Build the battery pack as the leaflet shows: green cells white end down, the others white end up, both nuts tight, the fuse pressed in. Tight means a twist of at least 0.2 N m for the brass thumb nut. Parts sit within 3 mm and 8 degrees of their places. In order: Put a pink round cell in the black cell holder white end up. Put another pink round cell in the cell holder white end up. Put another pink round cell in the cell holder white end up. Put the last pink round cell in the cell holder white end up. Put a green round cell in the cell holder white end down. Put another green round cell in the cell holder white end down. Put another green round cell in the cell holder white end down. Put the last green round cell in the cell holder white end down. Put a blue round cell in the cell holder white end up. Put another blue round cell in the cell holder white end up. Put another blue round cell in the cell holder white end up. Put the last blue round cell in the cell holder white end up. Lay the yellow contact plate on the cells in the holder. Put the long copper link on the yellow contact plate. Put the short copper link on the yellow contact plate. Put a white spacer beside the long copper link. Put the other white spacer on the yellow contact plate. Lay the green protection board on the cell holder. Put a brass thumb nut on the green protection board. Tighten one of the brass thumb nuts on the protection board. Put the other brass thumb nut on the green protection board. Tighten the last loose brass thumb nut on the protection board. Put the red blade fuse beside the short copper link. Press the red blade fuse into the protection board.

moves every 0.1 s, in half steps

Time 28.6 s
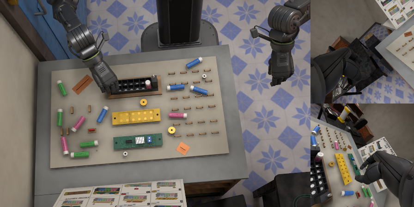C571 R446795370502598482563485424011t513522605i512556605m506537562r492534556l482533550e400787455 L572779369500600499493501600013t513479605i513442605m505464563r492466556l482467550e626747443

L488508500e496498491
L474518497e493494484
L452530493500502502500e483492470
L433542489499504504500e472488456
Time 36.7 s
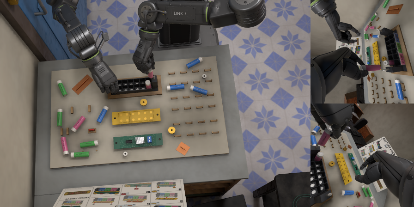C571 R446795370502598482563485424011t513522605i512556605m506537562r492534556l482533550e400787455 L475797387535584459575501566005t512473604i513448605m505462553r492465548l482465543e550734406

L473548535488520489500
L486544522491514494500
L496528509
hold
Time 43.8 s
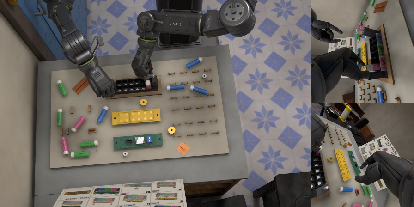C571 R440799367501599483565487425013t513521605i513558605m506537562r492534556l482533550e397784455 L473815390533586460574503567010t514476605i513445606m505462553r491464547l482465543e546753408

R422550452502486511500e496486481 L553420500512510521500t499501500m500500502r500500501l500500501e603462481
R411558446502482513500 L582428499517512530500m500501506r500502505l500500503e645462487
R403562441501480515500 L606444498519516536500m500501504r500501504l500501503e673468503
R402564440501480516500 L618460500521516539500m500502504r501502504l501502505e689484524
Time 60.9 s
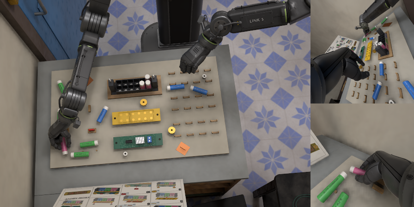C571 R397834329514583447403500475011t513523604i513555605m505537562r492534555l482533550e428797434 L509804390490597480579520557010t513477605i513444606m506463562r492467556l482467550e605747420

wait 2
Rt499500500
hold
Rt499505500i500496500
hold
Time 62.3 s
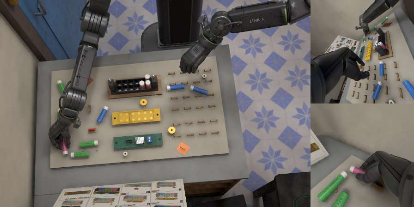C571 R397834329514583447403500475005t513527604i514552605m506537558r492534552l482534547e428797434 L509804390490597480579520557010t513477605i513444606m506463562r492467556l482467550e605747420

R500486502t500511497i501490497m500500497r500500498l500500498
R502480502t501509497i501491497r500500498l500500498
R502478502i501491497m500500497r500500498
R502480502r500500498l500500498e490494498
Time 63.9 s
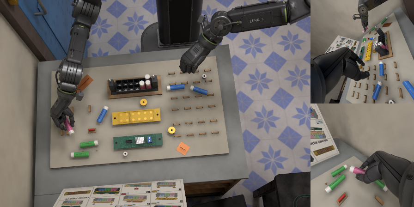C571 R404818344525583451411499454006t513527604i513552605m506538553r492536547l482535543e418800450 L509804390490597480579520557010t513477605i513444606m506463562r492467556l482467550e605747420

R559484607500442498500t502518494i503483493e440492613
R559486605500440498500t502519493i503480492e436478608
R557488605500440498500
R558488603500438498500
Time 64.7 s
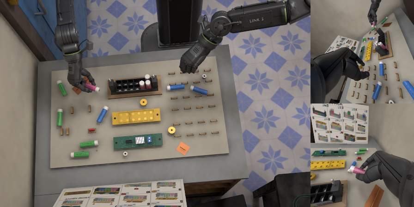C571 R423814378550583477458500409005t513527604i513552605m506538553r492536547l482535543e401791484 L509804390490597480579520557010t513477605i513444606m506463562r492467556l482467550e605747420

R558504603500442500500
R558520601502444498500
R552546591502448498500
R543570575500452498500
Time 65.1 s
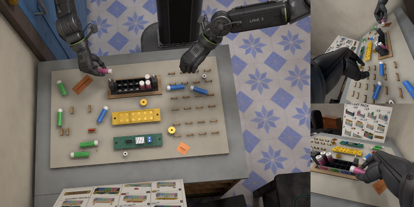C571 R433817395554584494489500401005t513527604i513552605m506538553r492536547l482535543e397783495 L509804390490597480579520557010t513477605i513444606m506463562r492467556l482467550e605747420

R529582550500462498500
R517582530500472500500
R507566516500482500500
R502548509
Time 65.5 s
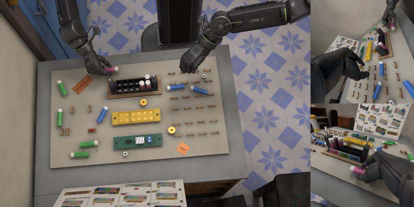C571 R436832402555583504508500400005t513527604i513552605m506538553r492536547l482535543e397783496 L509804390490597480579520557010t513477605i513444606m506463562r492467556l482467550e605747420

R501528504
Rt502516495i503484494
Rt501511497i502489496
Rt501509498i501491497
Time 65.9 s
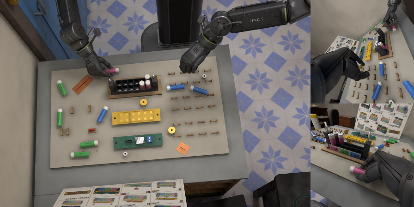C571 R436834402555583505509500400006t513527605i514552605m506538553r492536547l482535543e398784495 L509804390490597480579520557010t513477605i513444606m506463562r492467556l482467550e605747420

hold
hold
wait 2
R502500502
hold
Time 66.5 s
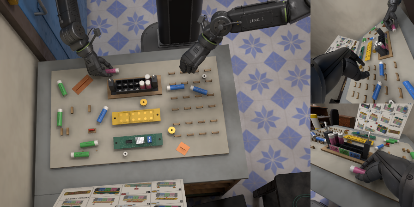C571 R436834402555583505509500400006t514527605i513552605m506538553r492536547l482535543e398784495 L509804390490597480579520557010t513477605i513444606m506463562r492467556l482467550e605747420

hold
Rt500505499i501495499 Lt500502500i500498500
Rt499500500i500499500
Rt500499500i500501500
Rt500498500i500501500
Rt500497500i500502500
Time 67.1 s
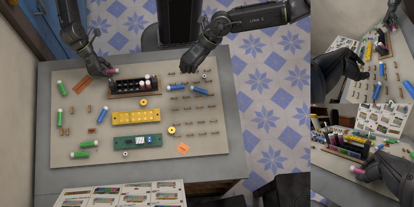C571 R436834402555583505509500400008t514526605i513554606m506538553r492536547l482535543e398784495 L509804390490597480579520557013t513479605i513443606m506463563r492467556l482467550e605747420

Rt500497500i500503500
Rt499494500i499505500m500499503r500500502l500500502
Ri500506500m500498506r500499503l500499503
Rt498495500i499506500m500499507r500498504l501498505
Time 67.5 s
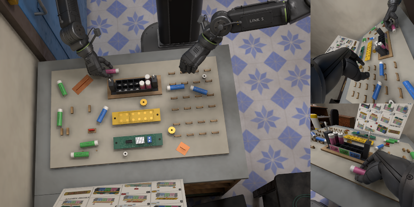C571 R436834402555583505509500400011t514523605i513556605m506537554r492536548l482535544e398784495 L509804390490597480579520557013t513479605i513443606m506463563r492467556l482467550e605747420

Rt498496500i500505500r500499505
R502492502m500501504l500500503 L493500503502498500500
R502480502r500500503l500500502 L481500504504496501500
R496460501499500504500t499502500i500499500r500500503l500500502 L462502509507490503500
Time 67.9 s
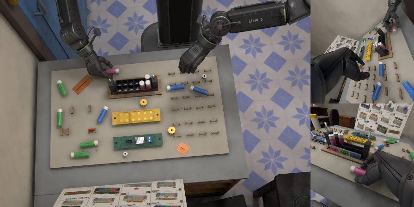C571 R437833402555583505509500400018t512518605i513562605m506537561r492534554l482533549e398784495 L508804390490598480579520558013t513479605i513443606m506463563r492467556l482467550e604747419

R490438500497500507500t501511498i501491499m499500500r500500501l500500501 L442506513511484506500
R478420498493500515500t501502500i500498500m499500501r500500501l500500501 L423508518515474509500e423536465
R466408498488500522500t501503499i500497499 L406508521520466512500
R454402495484498530500t500496501i499501501m500500501 L400510522524460515500
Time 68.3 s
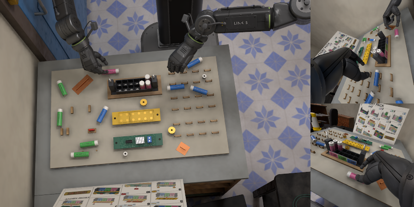C571 R434824402550586503509498400010t513524604i513557605m505537562r492534555l482533550e394779497 L499806392489598486572518567013t513479605i513443606m506463563r492467556l482467550e593753414

R448400496481498535500 L398510523525456517500
R446400496478496539500 L398510523524452521500e395562486
R446400496476496540500t500499500 L402510524524452525500e395562496
R444402495474494540500 L404510522523450527500e399562505
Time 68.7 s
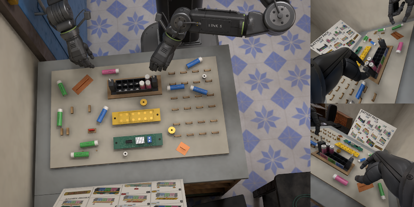C571 R423806400530595492512488401013t513521605i512558606m505537563r492534555l482533550e392773499 L479808396480598498548512587013t513479605i513442606m506463563r492467556l482467550e575763410

R444404493474494538500 L404510522521452528500e402564514
R444410493477494534500i500500499 L404512524519452530500e400564522
R448420494483494527500 L404518524516454532500e401562530
R458440496486496520500 L404526524514454531500
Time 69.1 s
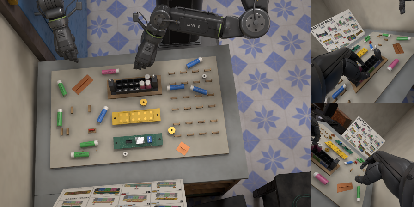C571 R413791398511597480519478404013t513521605i513557605m505537563r492534555l482533550e391770501 L462810399464593502521506598013t513479605i513442606m506463563r492467556l482467550e559773413

R468466498491498513500 L406538525512456531500
R480486500495498507500 L416550523509462528500
L435560520505468525500e436572569
L457562514502476519500e457568567
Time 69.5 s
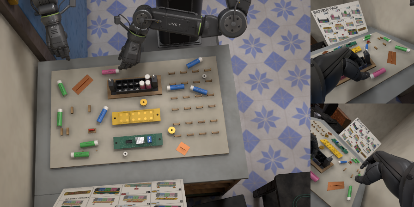C571 R408787398506597476521476405013t513521605i513558605m505537563r492534555l482533550e391770501 L448816402451587499500501600013t513479605i513442606m506463563r492467556l482467550e545783422

L478556510500484512500e476560563
L493542505498492508500e489544545
Le497526528
hold
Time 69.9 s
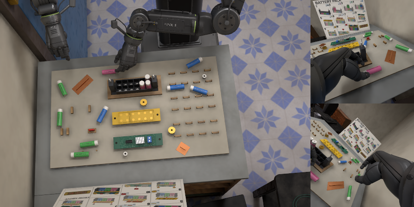C571 R408787398506597476522475406013t513521605i513558605m505537563r492534555l482533550e391770501 L444825403445583495491500600013t513479605i513442606m506463563r492467556l482467550e542792430

hold
hold
hold
L502510498
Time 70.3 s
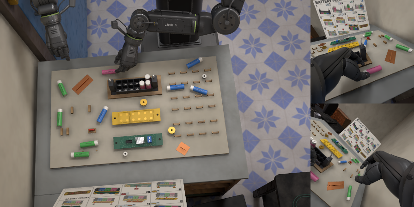C571 R408787398506597476522475406013t513521605i513558605m505537563r492534555l482533550e391770501 L444825403445583495491500600013t513479605i513442606m506463563r492467556l482467550e542792431

L503522496500502500500
L503534494
L503540496500502500500
L502538498500502500500
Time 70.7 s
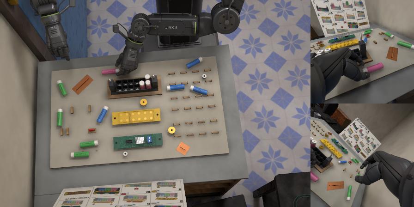C571 R408787398506597476522475406013t513521605i513558605m505537563r492534555l482533550e391770501 L444831402445583496492500600013t513479605i513442606m506463563r492467556l482467550e542793432

L502530500
hold
L502508502
L502502502
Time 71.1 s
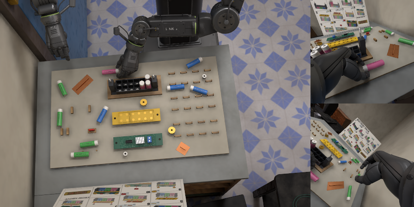C571 R408787398506597476522475406013t513521605i513558605m505537563r492534555l482533550e391770501 L444834402445583496492500600013t513479605i513442606m506463563r492467556l482467550e542794433

hold
Lt499500500
hold
Lt499494500i500506500
hold
Li500507500
Lt499493499i500507499
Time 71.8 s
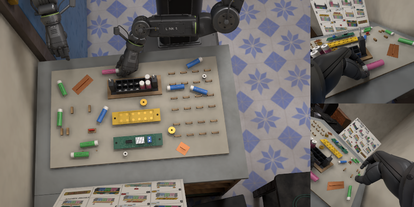C571 R408787398506597476522475406013t513521605i513558605m505537563r492534555l482533550e391770501 L444834402445583496492500600008t513476605i513447606m506463563r492467556l482467550e542794433

Lt499497499i500503499
Lt500495499i501505499m500500499r500500499l500500499
L502498502i501504499m500500498r500499498
L502492502l500500498
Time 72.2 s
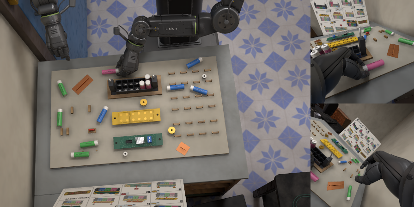C571 R408787398506597476522475406013t513521605i513558605m505537563r492534555l482533550e391770501 L444834402445583496492500600007t513476605i513448606m506463561r492466554l482467549e542794433

L502482502m500500498l500499498
L502468500
L502460502
L502458502
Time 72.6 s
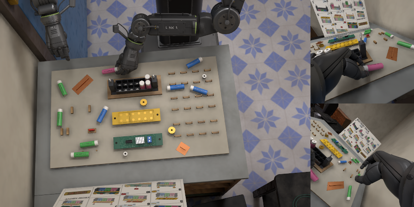C571 R408787398506597476522475406013t513521605i513558605m505537563r492534555l482533550e391770501 L444829402445583496492500600007t513475605i513448606m506463560r492466554l482466548e542794432

L502462502
L502470500
L502478502
L502488502
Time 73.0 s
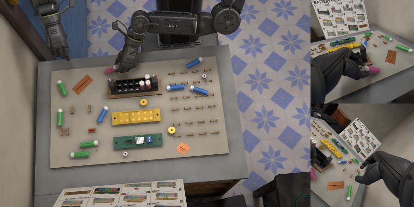C571 R408787398506597476522475406013t513521605i513558605m505537563r492534555l482533550e391770501 L444825402445583496492500600007t513475605i513448606m506463560r492466554l482466548e542793431

hold
hold
hold
Lt501491497i501508497m500500499r500500498
L502496502t501490497i501510497m500500497l500500498
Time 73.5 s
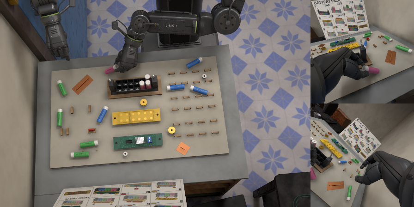C571 R408787398506597476522475406013t513521605i513558605m505537563r492534555l482533550e391770501 L444825402445583496492500600006t513475605i513449606m506463560r492466553l482466548e542793431

L502484502t501489497r500500498
L502468500501504496500m500500497r500500498
L507454497500512488500m500500497r500500498l501499498
L514446492499522475500r500500498e499448451
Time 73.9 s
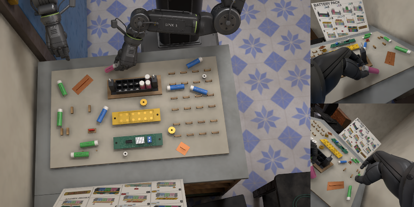C571 R408787398506597476522475406013t513521605i513558605m505537563r492534555l482533550e391770501 L444821402447585497495500600006t513474605i513448606m506463556r492466551l482466546e542791430

L523442484497532463500e501418429
L532444480495540454500i502511496m500500498r500499498l500500498e504390415
L537448477492546447500t501487496i502513495e505384422
L541454477488550445500t502485495i503515494m500499498r500499498l500499499e503376431
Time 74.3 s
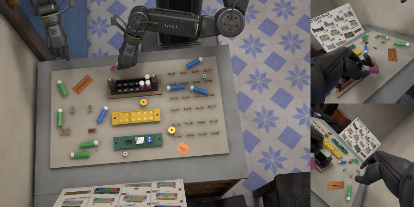C571 R408787398506597476522475406013t513521605i513558605m505537563r492534555l482533550e391770501 L449812399468595503515502599006t513474605i513449606m506463554r492465548l482466543e543776417

L543458476484550444500t502483495i503516494e502384445
L545462476480550445500t502481494i503518493r500499499
L547466477477550449500t502480493i503520492
L549466477475548450500
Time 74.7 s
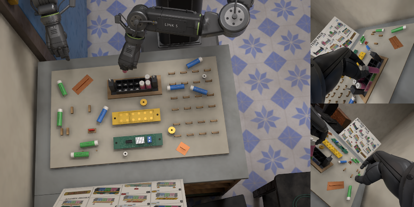C571 R408787398506597476522475406013t513521605i513558605m505537563r492534555l482533550e391770501 L457806395499600497543503590006t513474605i513449605m506462553r492464547l482465543e544759410

L549470477475542459500
L545472478478536465500t502486495i503514495e521462488
L538482483482526476500t502488496i502512496
L529490489489518484500t501491497i501509497
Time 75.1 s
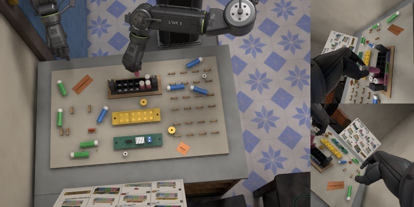C571 R408787398506597476522475406013t513521605i513558605m505537563r492534555l482533550e391770501 L464802391516597484561503579006t513474605i514449606m506462553r492464547l482465543e548752407

L520496494
hold
hold
hold
L504502501
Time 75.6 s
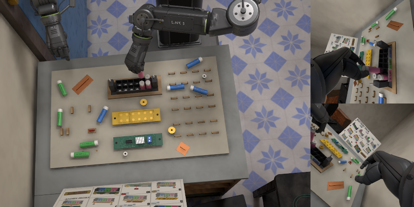C571 R408787398506597476522475406013t513521605i513558605m505537563r492534555l482533550e391770501 L467802389520596479566502575006t514475605i513449606m506462553r492464547l482465543e549751407

L504506499502500502500
L504516501
L504524501
L504534503e501532506
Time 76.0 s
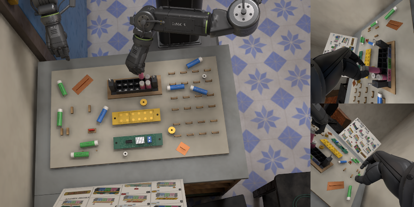C571 R408787398506597476522475406013t513521605i513558605m505537563r492534555l482533550e391770501 L467804389520596480566502575006t514475605i513449606m506462553r492464547l482465543e550753407

L502540502e502546511
L502538502e502542511
L502532502e500534510
L504522503500500500500e500526508
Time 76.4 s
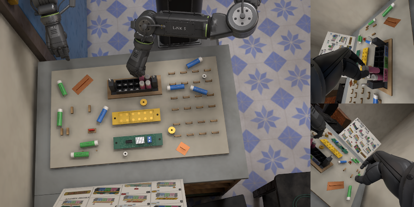C571 R408787398506597476522475406013t513521605i513558605m505537563r492534555l482533550e391770501 L467810389519596480566502575006t514475605i513449606m506462553r492464547l482465543e550759408

L504516503e501520506
Le501514504
hold
hold
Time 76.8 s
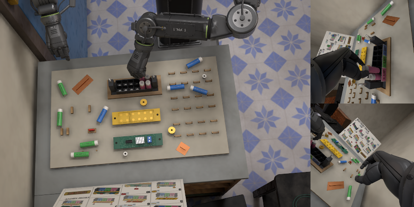C571 R408787398506597476522475406013t513521605i513558605m505537563r492534555l482533550e391770501 L467813389519596480566502575006t514475605i513449606m506462553r492464547l482465543e550762409

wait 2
L500498502
L499500504
L499502504
L502504502
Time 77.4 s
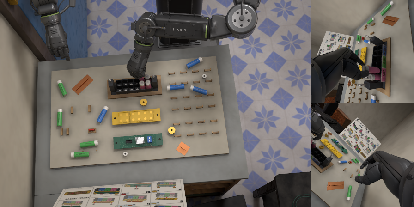C571 R408787398506597476522475406013t513521605i513558605m505537563r492534555l482533550e391770501 L467813389519596481566502575006t514475605i513449606m506462553r492464547l482465543e550762409

L502504502
L502506502
L502508502
L502510502e500520508
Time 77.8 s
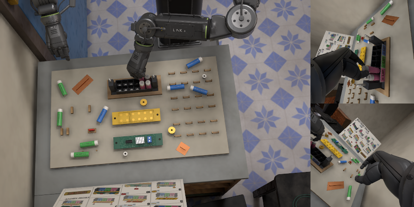C571 R408787398506597476522475406013t513521605i513558605m505537563r492534555l482533550e391770501 L467814389520596481566502575006t514475605i513449606m506462553r492464547l482465543e550763410

L502510502e502528511
L504512503e502528511
L504512503500500502500e502522509
L504512503
